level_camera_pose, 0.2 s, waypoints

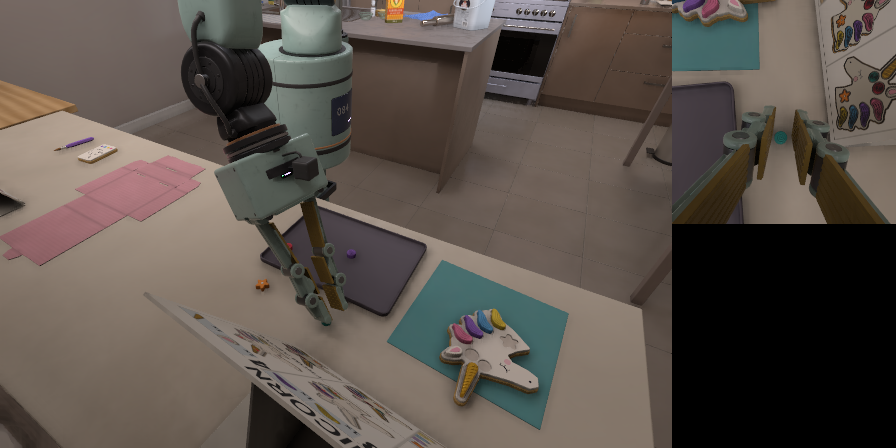R -16 432 355, 36 86 -36, -71 0 -70, 21. Camera 486, 0 62 78, 100 0 0
R496608339536586464429500430021

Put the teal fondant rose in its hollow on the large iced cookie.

R496611339535587464429500430021
